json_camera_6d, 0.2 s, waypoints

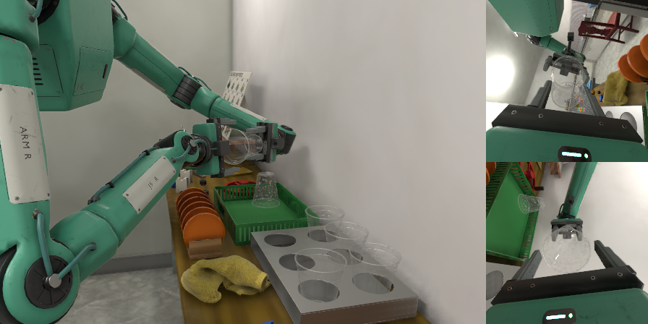R -26 -39 944, 52 -10 85, -8 -99 -6, 104. L 19 -46 1017, -48 11 -87, -5 99 15, 59. Base. Camera 452, 0 -97 -23
{"right": {"position": [-0.026, -0.039, 0.944], "rotation": [-0.850, 0.033, 0.525, -0.079, -0.995, -0.065], "gripper": 0.104}, "left": {"position": [0.019, -0.046, 1.017], "rotation": [-0.875, -0.114, 0.471, -0.049, 0.988, 0.147], "gripper": 0.059}, "base": [0.000, 0.000, 0.000]}

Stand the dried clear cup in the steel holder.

{"right": {"position": [-0.025, -0.039, 0.944], "rotation": [-0.849, 0.041, 0.527, -0.086, -0.994, -0.063], "gripper": 0.100}, "left": {"position": [0.020, -0.046, 1.017], "rotation": [-0.875, -0.114, 0.471, -0.049, 0.988, 0.148], "gripper": 0.056}, "base": [0.000, 0.000, 0.000]}
